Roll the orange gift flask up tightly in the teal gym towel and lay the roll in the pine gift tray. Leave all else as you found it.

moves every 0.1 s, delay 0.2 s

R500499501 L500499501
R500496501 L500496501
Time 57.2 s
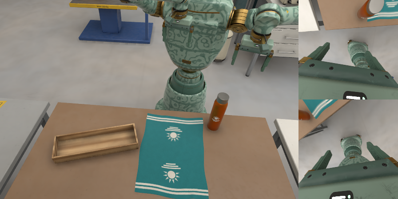C545 R534633476499600500408499538110e474588515 L607637436501600499408501538110e669594471

R501489502e503484507 L501489502e500491502
R501480502499500500500e506473511 L501480502499500500500e500483503
R501473503e507469511 L501473503e499478504
R501474502e507472509 L500474502e498477503
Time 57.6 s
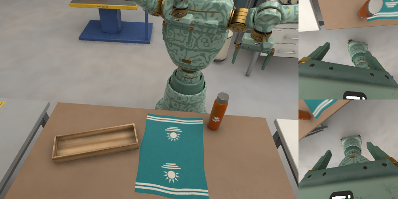C545 R534627476499600499408500538110e475582518 L608630437501600499408501538110e669590472

R500478499e506474508 L499478499e498478503
R499481498e505476507 L500481498e498479502
R499485499e504479505 L500485499e499482502
R500492500501500500500e502487502 L499492500500500500500e499489500
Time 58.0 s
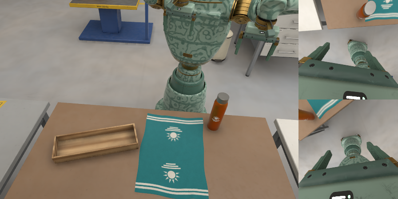C545 R534618476499600499408500538110e477570521 L607622436501600499408501538110e668580473

R500499500
L500501499
hold
L500498501500500500500
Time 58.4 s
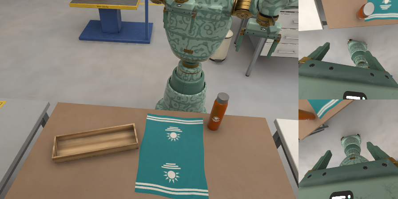C545 R533617475499600500408499538110e478567522 L607620436501600499408501538110e668578473

R501499501499500499460 L499498502500500501500
R514499494496501489460 L487492502499506506500
R530499484493503476460 L472485503498513513500
R537498480493505468470 L464480504497516517500
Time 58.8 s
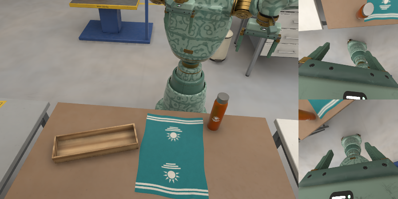C545 R538617474510599496409511539070e477569521 L603618436494600498410496544110e668578473

R538496481494506466466 L463478505496517518500
R538494483497508466500 L465476506496517518500
R536493485500510466500 L467475506496516518500
R532493486503511466500 L470474506496516519500
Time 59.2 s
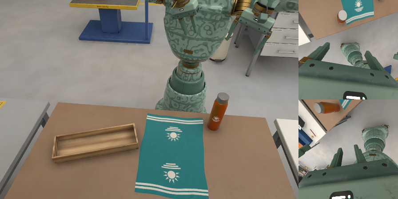C545 R552616467550586488425549544036e470587516 L590610438472596497425480563110e667580471

R528493487506511467500 L472473506495516519500
R525493489509512468500 L475472506494515519500
R522495490512512469500 L478471506493515519500
R518497490515512469500 L482470505492515519500
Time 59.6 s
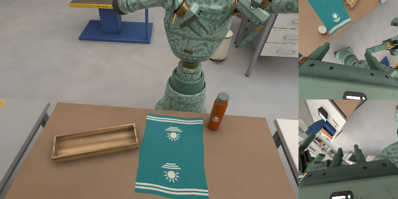C545 R565613461581555483464572559036e468607514 L577599440447585501450468580110e666583469

R514499490517511470500 L484469503492514519500
R512502492518510472500 L488469501491512519500
R510505492520510473500 L492469498490511519500
R507507493521510474500 L498470495488510519500e505509500
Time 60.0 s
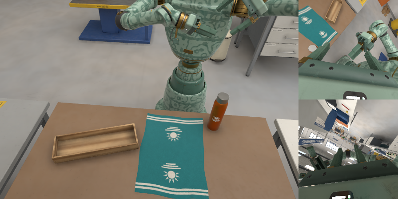C545 R573613457596518477509558581036e470627515 L570584441424565505480470593110e666586468

R504510493522509475500 L502472492487509519500e508510502
R502513494523508475500 L508483493486508518500
R501515495524507476500 L514497496487507516500
R501518496524506476500 L518513503490507512500
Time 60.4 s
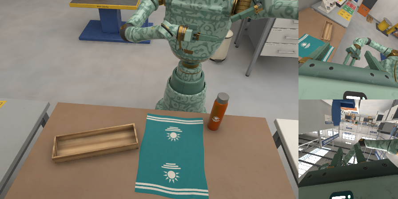C545 R574618454594492466535519592036e474645519 L571575439410543506500486599110e669592468

R499520496524506477500 L518525510493507508500
R496522496525506477500 L517532513496506505500
R494524497525506477500 L516534514498505503500
R491526497525507478500 L515535515498505502500e519522517
